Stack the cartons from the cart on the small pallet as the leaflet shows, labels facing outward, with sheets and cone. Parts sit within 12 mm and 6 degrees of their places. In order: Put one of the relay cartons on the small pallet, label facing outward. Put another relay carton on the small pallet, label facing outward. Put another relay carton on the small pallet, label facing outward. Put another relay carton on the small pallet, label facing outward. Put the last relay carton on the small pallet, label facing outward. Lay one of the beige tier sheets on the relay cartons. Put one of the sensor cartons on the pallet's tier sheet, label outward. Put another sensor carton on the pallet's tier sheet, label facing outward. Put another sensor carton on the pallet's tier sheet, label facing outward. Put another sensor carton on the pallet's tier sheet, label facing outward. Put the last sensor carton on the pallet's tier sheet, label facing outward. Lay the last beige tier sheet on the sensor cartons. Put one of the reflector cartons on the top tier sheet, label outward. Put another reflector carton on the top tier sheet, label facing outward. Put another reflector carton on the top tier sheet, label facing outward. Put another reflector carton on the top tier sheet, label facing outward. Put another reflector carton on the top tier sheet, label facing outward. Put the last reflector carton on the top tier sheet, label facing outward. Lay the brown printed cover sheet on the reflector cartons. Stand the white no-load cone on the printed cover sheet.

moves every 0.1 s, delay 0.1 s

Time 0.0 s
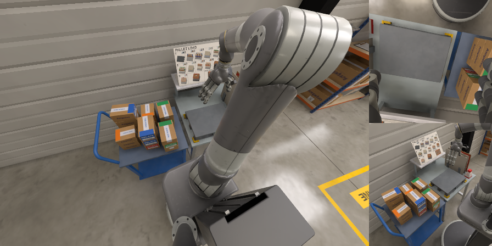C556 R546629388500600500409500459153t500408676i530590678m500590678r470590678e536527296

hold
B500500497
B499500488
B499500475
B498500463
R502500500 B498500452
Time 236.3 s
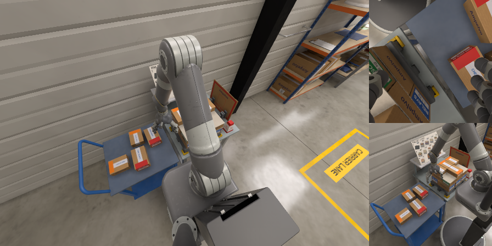C556 R460701366499599487402501520134t500420676i530577678m500577678r470577678e495548333

R438524476500516502500e457519496
R438524475500516502500e458522495
R439524475500516501500e459523492
R439524475499517501500e459525489
R439524474500517502500
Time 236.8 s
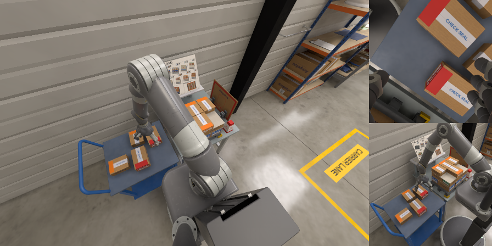C556 R426715353494599487413502550134t500420676i530577678m500577678r470577678e471560330

R439524473500516502500
R439524472500516502500
R439525472500517502500
R440525471500517502500
R440524471500516502500
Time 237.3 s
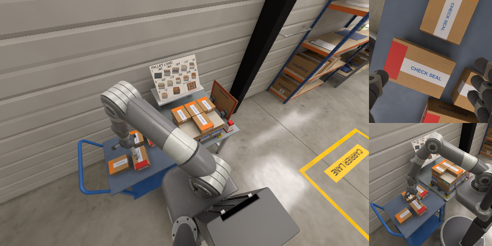C556 R393728337489599489434502575134t500420676i530577678m500577678r470577678e449575319

R444524472501515502500
R450524474501514502500
R459522479500512502500
R471518486500508502500
R484513493501505502500
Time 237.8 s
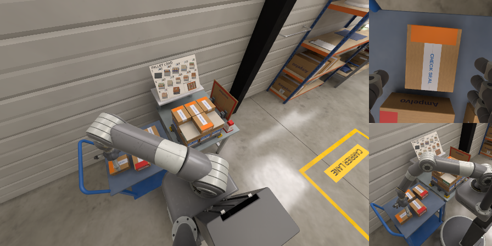C556 R366741323486599491455502589134t500420676i530577678m500577678r470577678e433595303

R493508498
R498505501
hold
hold
hold
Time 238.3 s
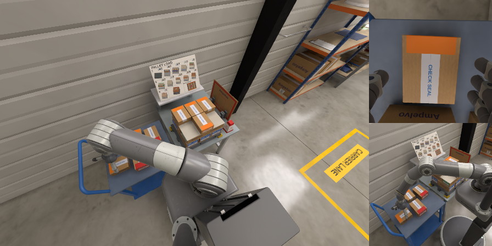C556 R362745322484598493458500591134t500420676i530577678m500577678r470577678e430600301

hold
hold
R501499501
R501499501
hold
R500500501
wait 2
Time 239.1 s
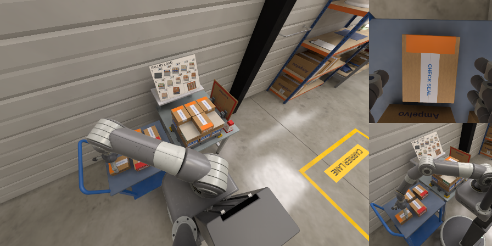C556 R363744322484598493458500591134t500420676i530577678m500577678r470577678e430600301

R500504500
R500511500500499500500
R500521500
R501530500
R500532500
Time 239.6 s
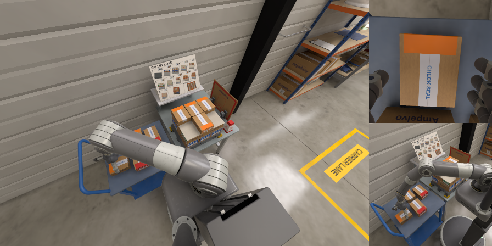C556 R362748323484598493457500590134t500420676i530577678m500577678r470577678e430604302

R500529500
R500521499
R501513499t500505500i500497500m500497500r500497500
R500505500t500513500i500489500m500489500r500489500
Rr500489500
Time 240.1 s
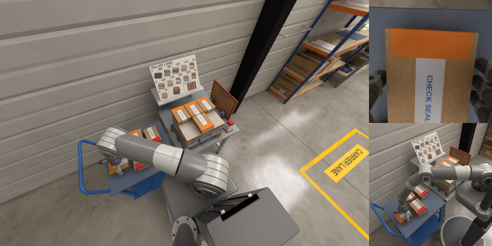C556 R363763322484598492457500590132t500421676i530576678m500577678r470576678e429616303

Rt500509500i500489500m500489500r500489500
Rt500494500i500489500m500489500r500489500
Rt500497501i500499500m500499500r500499500
Rt500509502i500498500m500498500r500498500
Rt500523502i500496501m500496501r500496501
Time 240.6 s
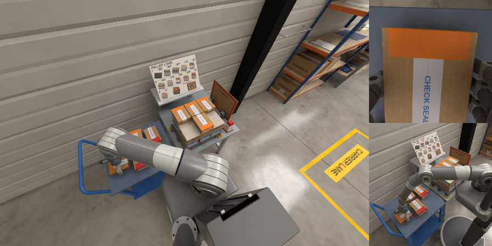C556 R362763323484598492457500590115t500425676i530563678m500563678r470563678e429617303

Rt500524502i500490501m500490501r500491501
Rt500523500i500483500m500484500r500484500
Ri500482500m500482500r500482500
R501498500r500483500
R501495500t500522500i500484500m500485500r500485500
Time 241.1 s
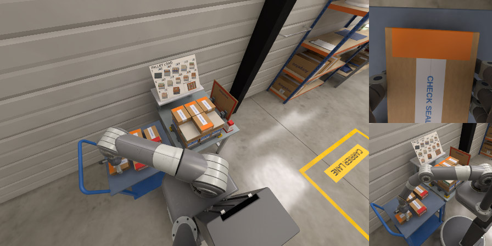C556 R362763323484598493457500590109t500432677i530564678m500564678r470563678e429617303

R500492500i500486500
R500490500
R500488500
R500487500
R500491500
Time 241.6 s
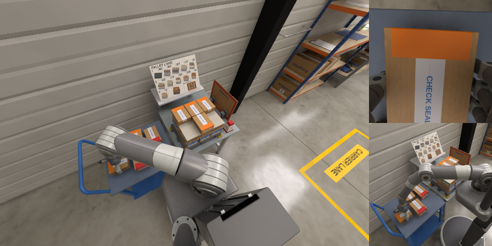C556 R363760323484598493457500590109t500431676i530563678m500563678r470563678e429613303

R500494500
hold
hold
hold
hold
R500494500
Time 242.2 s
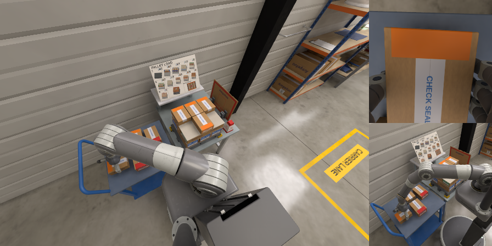C556 R363757323484598493457500590109t500431676i530563678m500563678r470563678e429611303

R501487500
R506476502500498500500
R513466504500496500500
R525455509500492500500
R538448514499487499500
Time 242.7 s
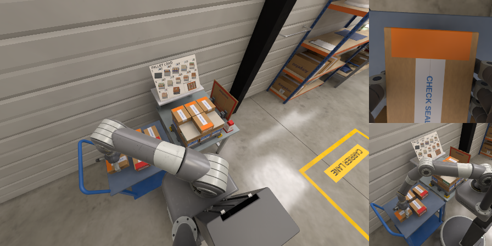C556 R365748323484598492454499589109t500431676i530563678m500563678r470563678e431601304

R551445519499483499500
R560445522499481500500e541440525
R565445522499479500500e547442522
R565445522499479499500e551447519
R565445523499479498500
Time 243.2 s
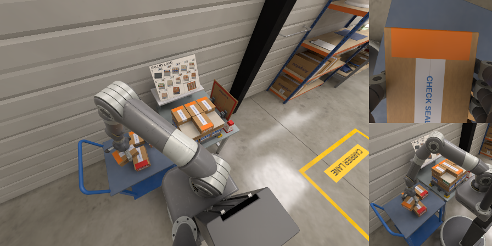C556 R393719333486598488429498570109t500431676i530563678m500563678r470563678e451568315

R565446523499479498500
R565451522499479499500
R565458522499479499500
R565469523499478498500
R565480523499478498500
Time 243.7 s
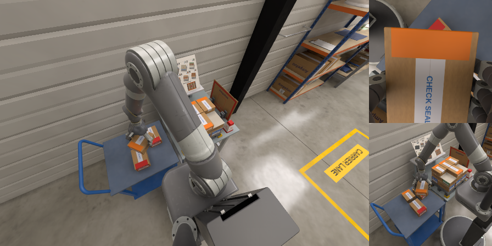C556 R428692345491598484407498537109t500431676i530563678m500563678r470563678e481545319

R565490523499479499500
R565496522499479499500
R565499522499479499500
R564500522499480499500
R564500523500480499500
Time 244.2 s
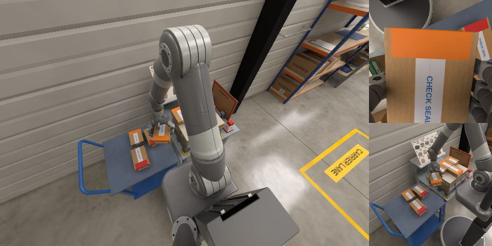C556 R463686356499598482400498496109t500431676i530563678m500563678r470563678e500539322

R564500522500479499500
R558500520500481499500
R550501517500484499500
R536507513500488499500
R523515508500493499500
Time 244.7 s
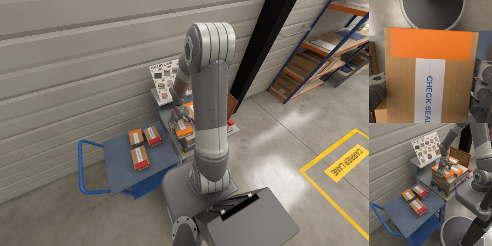C556 R495687367505598482408497461109t500431676i530563678m500563678r470563678e513539325

R511526504500497499500
R503532502500499499500e491518523
R499530503
R498524505
R498516504
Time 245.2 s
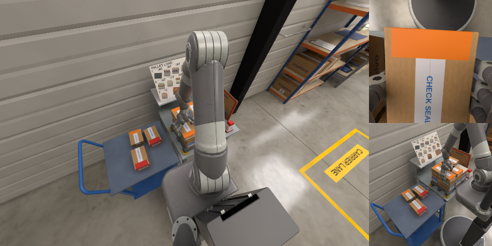C556 R501701370507598482411498454109t500431676i530563678m500563678r470563678e513547336

R499508503
R499502502
hold
R500500500
hold
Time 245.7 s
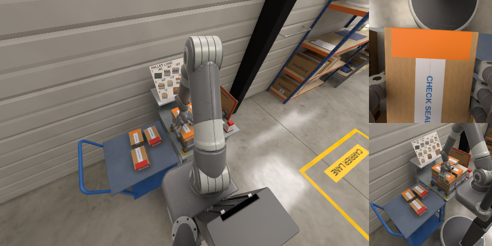C556 R501706372507598483411499455109t500431676i530563678m500563678r470563678e511551340

R500500500t500517501i500489500m500489500r500489500
Rt500506500i500496500m500496500r500496500
Rt500499500i500501500m500501500r500501500
R500500500t500498500i500502500m500502500r500502500
Rt500498500i500503500m500503500r500503500
Rt500497500i500504500m500504500r500504500
Rt500495500i500507500m500507500r500507500
hold
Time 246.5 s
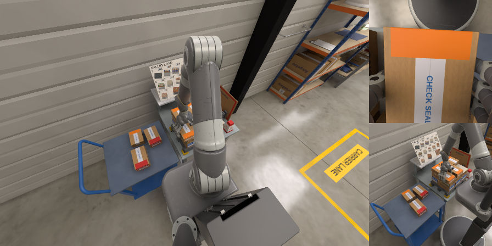C556 R501706372507598482411498454118t500426676i530567678m500567678r470567678e511551340

Rt500499500
hold
hold
R500499500502500499500t500501500
R500497499504500498500
R499494499506499496500
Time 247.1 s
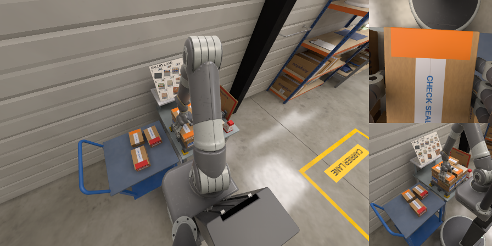C556 R501706372508598484411500455124t500425676i530572678m500572678r470572678e511550339

R500492498509499494500
R500491498512499493500
R499490498513499492500
R499490499512499492500
R500492499510499493500
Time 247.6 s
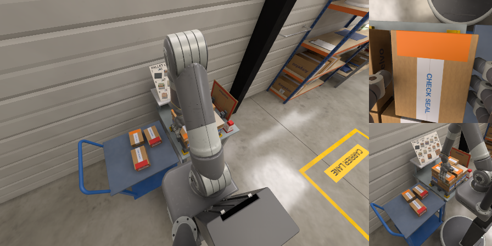C556 R501701371520598503413519455124t500425675i530572678m500572678r470572678e499544329

R502494501507499495500
R505497502504499497500
R508499504
R511500505
R512500506
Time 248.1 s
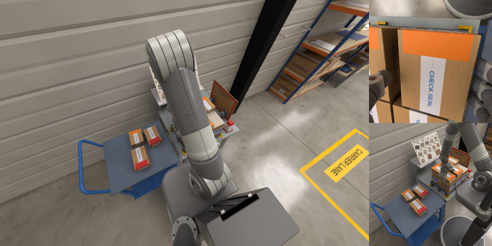C556 R503699373525596512415528456125t500425675i530573678m500573678r470573678e490543322

R511500505
R508500504
R505500503i500499500m500499500r500499500
R503500502
hold
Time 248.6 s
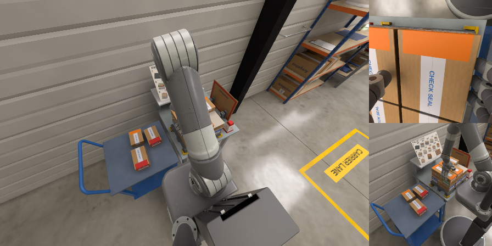C556 R508699375525596512415528456125t500425675i530573678m500573678r470573678e492543324

R499500500
R498500499
hold
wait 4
R500500499
hold
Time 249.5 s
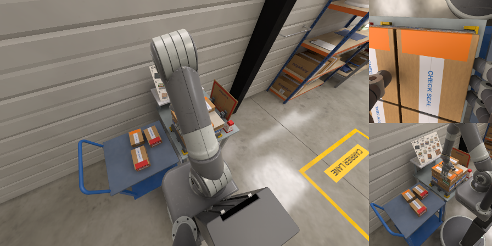C556 R507699375525596512415528456124t500425675i530573678m500572678r470572678e492543324

hold
hold
R494495500t500492500i500508500m500508500r500508500
R486491500501500501500t500483500i500514500m500514500r500517500
R474489501501500502500t500487502i500516500m500516500r500512501
R463490501500500502500
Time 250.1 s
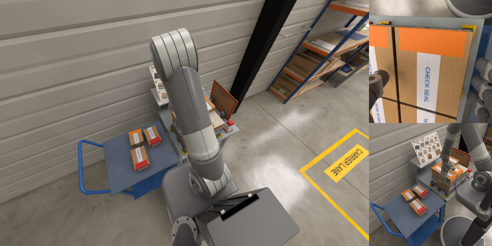C556 R504697374525596513415528456139t500418676i530580678m500580678r470581678e492542322

R451494502500500503500t500499501r500504500
R441499502501500504500t500497499i500501500m500501500
R437500503501501504500
R436501503500501504500
R436506503500500504500
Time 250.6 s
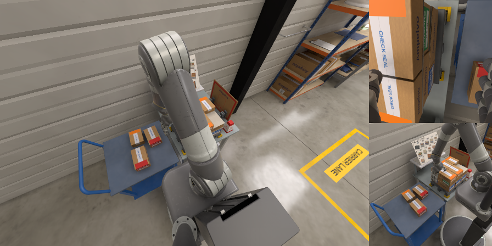C556 R477694376520597514413524457153t500409676i530591678m500590678r470591678e485543319

R437512502501500504500
R436519502501500505500
R436525502501500505500e467529506
R436532503501500505500
R436536503502500505500
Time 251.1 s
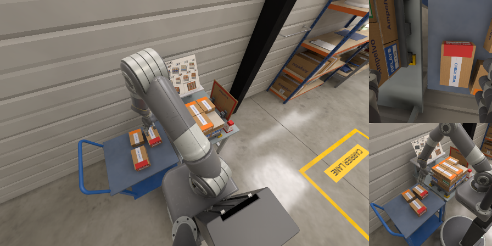C556 R445701377513598515411518458153t500408676i530591678m500590678r470591678e470554323

R437537503502500505500
R437538503502500505500
R437538503502501505500
R437538503502500506500
R443537503501500505500
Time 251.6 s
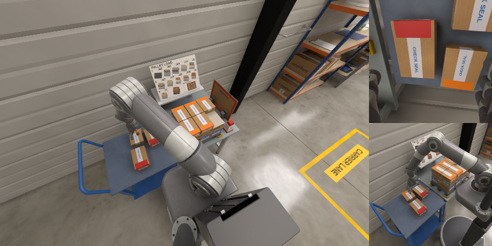C556 R406722379506598517409513460153t500408676i530591678m500590678r470591678e451579326

R453536503501500504500
R466532503502500504500
R478526502
R489516502
R497510502
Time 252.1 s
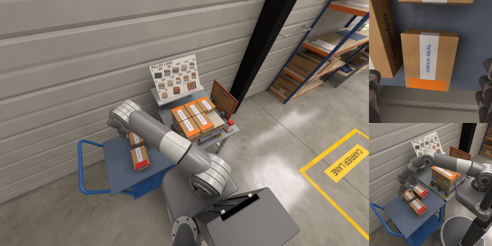C556 R383740380501598518408508461153t500408676i530591678m500590678r470591678e441605326

hold
hold
hold
hold
R498505505
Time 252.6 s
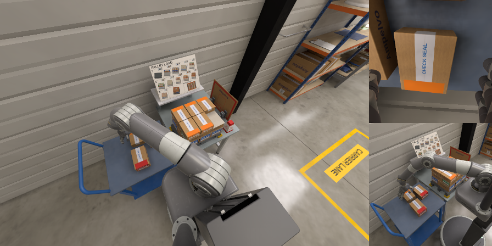C556 R382743380500598519408508461153t500408676i530591678m500590678r470591678e441607326

R496512509
R497523508
R498531504500500501500
R500534502
R501531501
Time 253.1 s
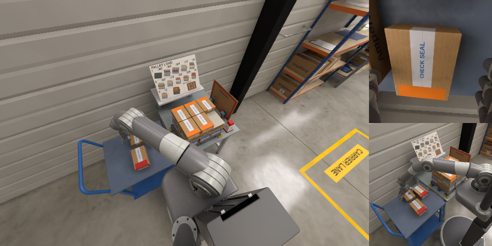C556 R380752383500598518408507461153t500407675i530590678m500590678r470591678e441618328

R503532499t500506503
R504529499t500516506i500496500m500496500r500495500
R507525501t500526508i500488500m500488500r500488500
Ri500488500m500488500r500489500
Rt500529509i500489499m500489499r500489499
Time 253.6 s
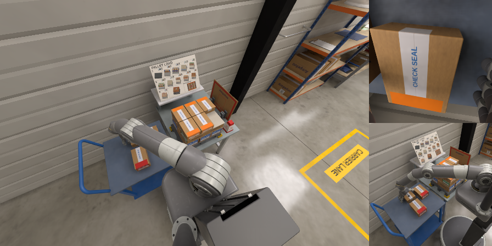C556 R379758384507597524410516461153t500392667i530585679m500585679r470585679e438630324

Rt500529510i500489500m500489500r500489500
Rt500530510i500489500m500489500r500489500
R504520500i500488500m500488500r500488500
Rt500530510i500488500m500488500r500489500
Rt500531510i500488500m500488500r500489500
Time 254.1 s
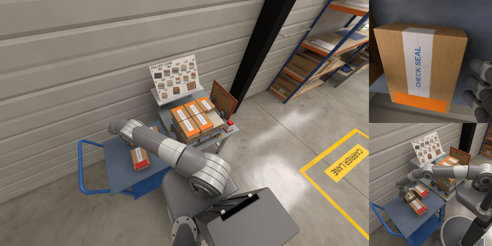C556 R379758384508597525409518461148t500395666i530566678m500566678r470567678e438631324

Rt500533510i500495500m500495500r500495500
R503520499t500535510i500496500m500496500r500495500
Rt500536510i500498500m500498500
Rt500538510r500497500
Rt500540510
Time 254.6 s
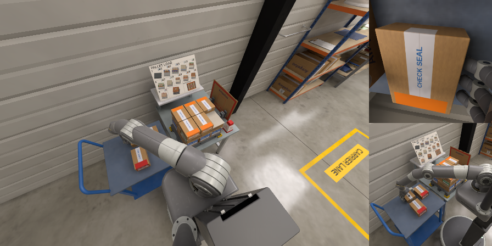C556 R380758384509597524410518461135t500398666i530556678m500556678r470556678e438631324

Rt500541509
Rt500541509
Rt500541509
Rt500541509
Rt500531509m500499500r500499500
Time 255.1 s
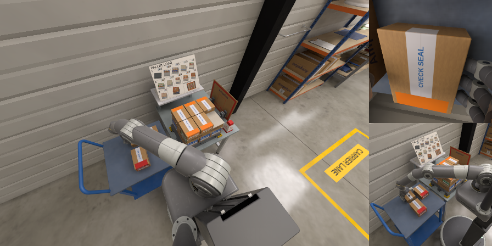C556 R380758385509597524410518461130t500402667i530556678m500555678r470555678e437631324

Rt500538510i500495500m500495500r500495500
Rt500546509i500491499m500490499r500490499
Rt500554508i500487499m500487499r500488499
Rt500554508r500490499
Rt500553507i500495500m500496500r500496500
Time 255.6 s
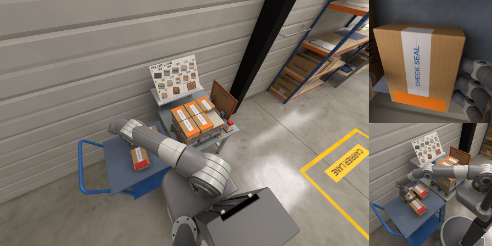C556 R379757385509596525409518462119t500405668i530548677m500547677r470547678e437630324

R505526500t500532506i500510501m500511501r500511501
R510523504t500518502i500512501
R507523503t500516502
R506522502t500517502
R505521502t500518503
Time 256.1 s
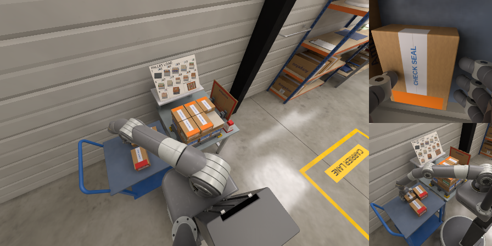C556 R379757384507597524409516462094t500436674i530553678m500553678r470553678e437629324

R504518502t500518503
R503514501t500519503
R502511500t500518502
R501508500t500518501
R500507500
